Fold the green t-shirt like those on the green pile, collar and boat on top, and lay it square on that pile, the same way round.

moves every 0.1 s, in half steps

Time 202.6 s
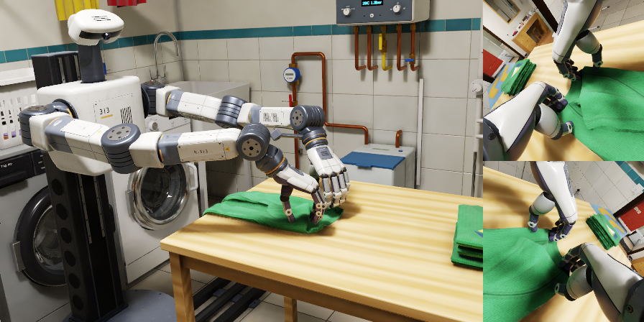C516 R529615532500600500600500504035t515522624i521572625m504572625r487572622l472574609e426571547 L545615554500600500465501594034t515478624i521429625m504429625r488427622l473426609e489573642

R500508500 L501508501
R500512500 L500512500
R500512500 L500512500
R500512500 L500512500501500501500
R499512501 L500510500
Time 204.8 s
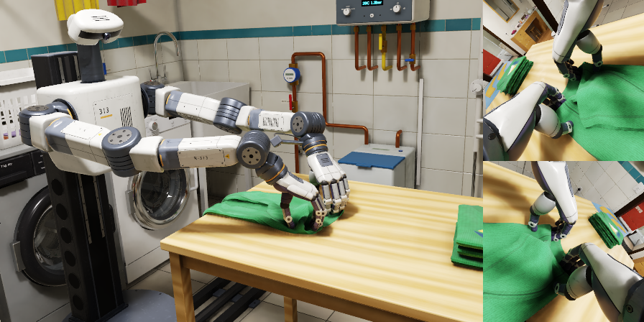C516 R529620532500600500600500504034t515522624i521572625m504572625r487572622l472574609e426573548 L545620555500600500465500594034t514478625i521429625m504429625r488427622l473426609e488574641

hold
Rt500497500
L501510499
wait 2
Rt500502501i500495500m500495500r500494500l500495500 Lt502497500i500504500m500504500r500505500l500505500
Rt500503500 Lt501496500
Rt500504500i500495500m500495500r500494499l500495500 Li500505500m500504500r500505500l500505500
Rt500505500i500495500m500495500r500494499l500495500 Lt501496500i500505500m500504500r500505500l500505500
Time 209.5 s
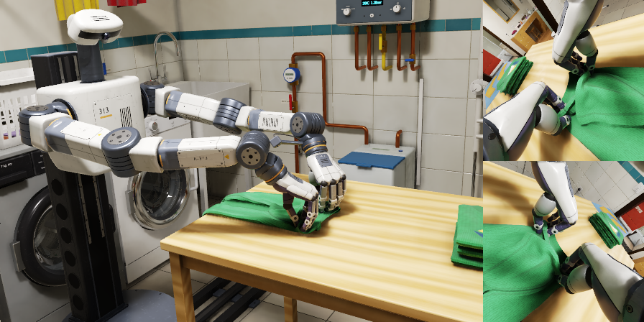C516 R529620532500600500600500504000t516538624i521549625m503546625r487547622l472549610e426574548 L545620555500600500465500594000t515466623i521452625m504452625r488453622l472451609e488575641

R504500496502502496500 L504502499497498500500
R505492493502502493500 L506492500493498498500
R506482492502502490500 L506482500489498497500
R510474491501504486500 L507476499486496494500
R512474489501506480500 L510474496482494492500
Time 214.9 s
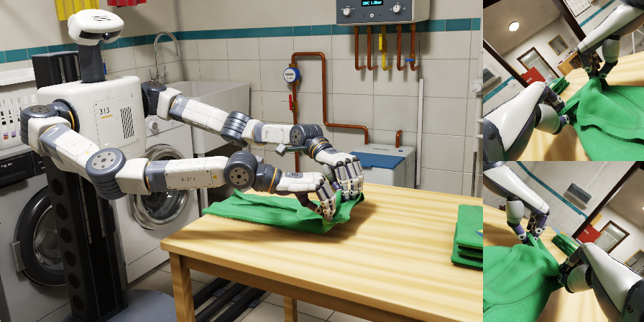C516 R542609522552585495585448491000t516540623i521550626m503546625r487547622l472549610e416584539 L558609546525586455459552575000t515465624i521450625m504452626r488453622l472451609e492588655

R472466517500500497500 L474466519496500498500
R469460520500500497500 L469462520
R466462523500500497500 L466460523497500497500e514506544
R466460523499500496500 L466458523496500498500t505466483
R465462524499500496500 L465462524496500498500
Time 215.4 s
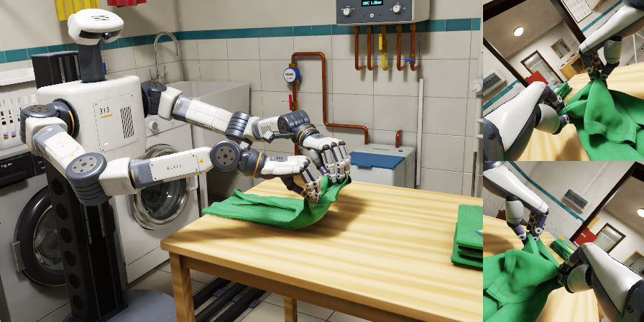C516 R535599527554584494583445491000t516540623i521550626m503546625r487547622l472549610e407584531 L551599552527584452460555573000t515465624i521450625m504452626r488453622l472451609e496591665

R465462524500500494500 L464464522496500498500
R465464524500500494500 L465464524494500497500
R464466522499502493500 L465466524494498497500
R462468524499502493500 L463466525494498497500
R462468527500500494500 L461466525494498497500
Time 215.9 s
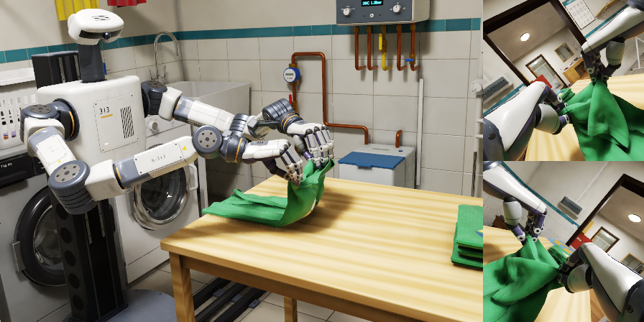C516 R526590533559581493580441491000t516540623i521550626m503546625r487547622l472549610e399587526 L542590557529581449460559570000t515465624i521450625m504452626r488453622l472451609e496594674

R459470526500500494500 L459470526492500497500
R459472529499500493500 L459474526492500497500
R458474528499502490500e469514487 L458476528492500497500
R458478528499502490500 L458476528493498495500
R456480526499502490500 L456480529492498494500
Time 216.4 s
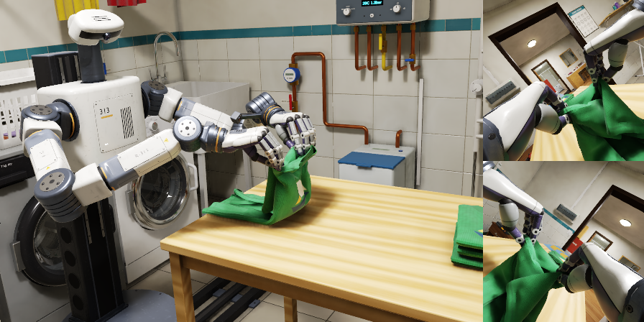C516 R516583540564576492575435490000t516540623i521550626m503546625r487547622l472549610e392590523 L532583564532576444462565566000t514465624i521450625m504452626r488453622l472451609e496599681

R456480529499500490500 L456480529492498494500e494516529
R461484528499500490500 L461486525492500497500
R468488521499500493500 L468488521494500497500
R478494515 L478494515496500498500
R485496508500500497500 L487496509
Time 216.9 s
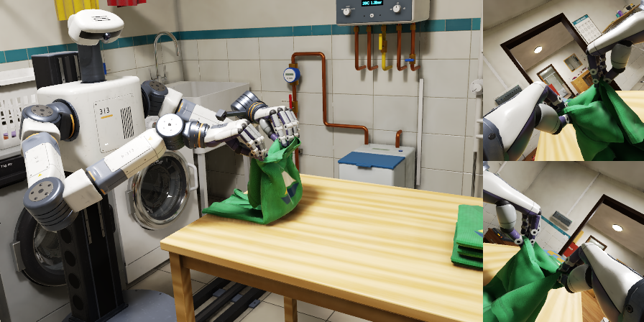C516 R507579546569571491571430491000t516540623i521550626m503545625r487547622l472549610e386595522 L523579570535571439464570561000t514465624i521450625m504452626r488453622l472451609e494603687

R494498505 L493498504499500499500
hold
R500500500
hold
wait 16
R495502507500502497500 L497502506497500500500
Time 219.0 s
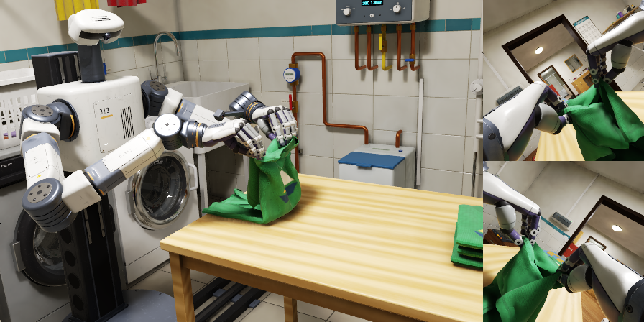C516 R506579546570571491570429491000t516540623i521550626m503545625r487547622l472549610e385595522 L522579571536571439464571561000t514465624i521450625m504452626r488453622l472451609e494603687

R491504514 L494502514496500498500
R486506523500500494500 L486506523494498497500
R483506529498500491500 L482508530493498495500
R476512536498500489500 L476512536490498495500
R473516538499502487500 L473514538489498494500
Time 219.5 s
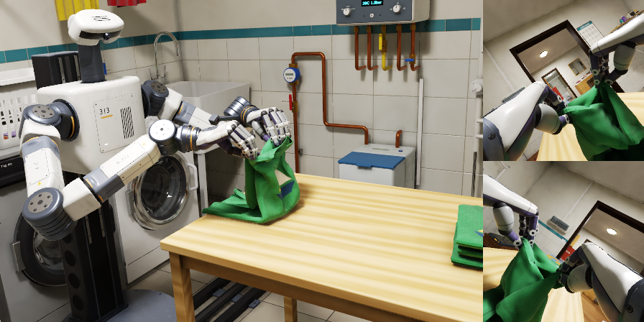C516 R502581553575566489565425491000t516540623i522550626m503545625r487547622l472549610e383601524 L518581577539565435466576556000t514465623i521450626m504452626r488453622l472451609e491609693

R470520538499502487500e479544519 L470518538489498494500
R469522534498502486500 L467522535489500494500
R465524530498502486500 L467524533488498492500
R465528527498502486500 L466528528488498492500
R465530527498502486500 L466532525488498492500
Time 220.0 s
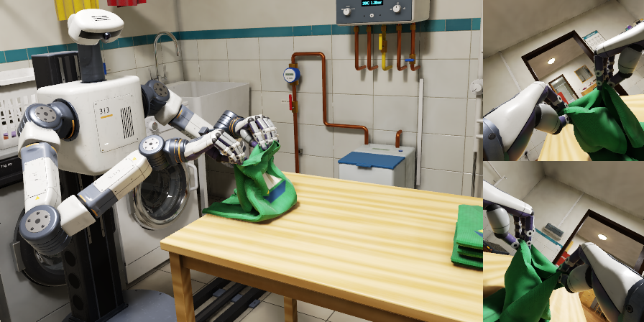C516 R494587561582556487555417491000t516540623i522550626m503545625r487547622l472549610e376614530 L510586585544556429470583547000t514464623i521450626m504452626r488453622l472451609e481620703

R466534525498502486500 L468534524489498491500
R469534523498502486500 L468536521489498491500
R471538521498500486500 L469536520488498492500
R471540519498502486500e453550543 L470540517488498492500
R468540516496504484500 L468540513486496491500
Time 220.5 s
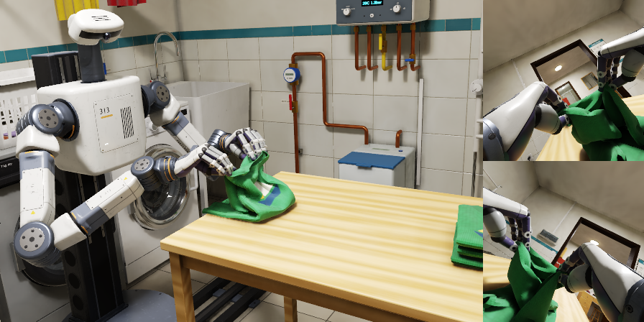C516 R487594566587546485546411492000t516540623i522550626m503545625r487547622l472549610e365627540 L503594590548546425475589539000t514464623i521450626m504452626r488453622l472451609e464633708

R467538508496504484500 L467540508486496491500
R467540503498504483500 L467542503486496491500
R470542500497504481500 L470544500486496491500
R475544499497504481500 L475546499486496491500
R479542498496504484500 L480542499488496492500
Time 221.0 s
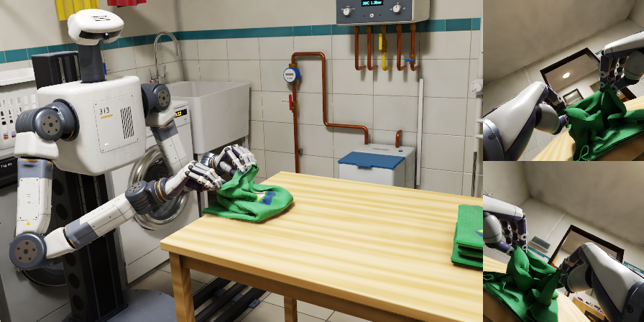C516 R479605567593531480530405493000t516540623i521550626m503545625r487547622l472549610e351641560 L495605591554531422482595526000t514464623i521450626m504452626r488453622l472451609e437645704

R485536498498504489500e472540623 L485536498489498494500
R490524498498502491500e490528604 L490524498493498495500
R496518498e498518583 L496518498494498497500
R499512499e501508548 L499508499
hold
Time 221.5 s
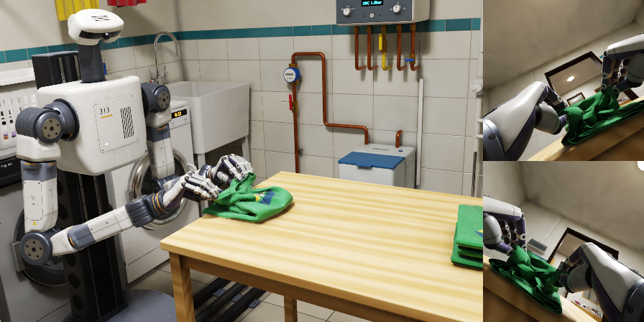C516 R477610567594526479525403494000t516540623i521550626m503545624r487547622l472549610e348647584 L493610591556526421485597520000t514464623i521450626m504451626r488453622l472451609e420648698

L500500500
hold
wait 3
R500496500 L499498499
hold
hold
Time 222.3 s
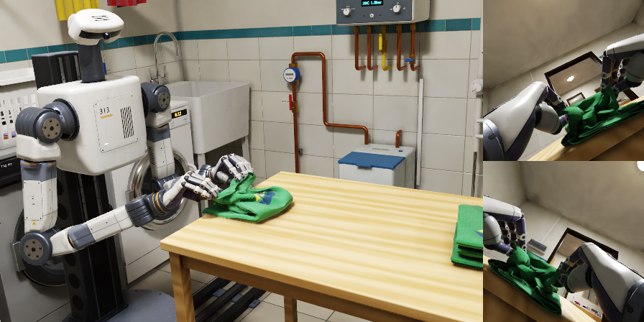C516 R477610566594526479525403494000t516540623i521550626m503545624r487547622l472549610e348647583 L493610591556526421485597521000t514464623i521450626m504452626r488453622l472451609e420648698

hold
R500500500500502500500 L501500501
R499502499499502499500e500500500 L503500503499498499500
R497502497500504497500e496500493 L504502504
R496504496499504496500e494498484 L503504506499496499500
R496502493499506496500e493494477 L504504507497494497500
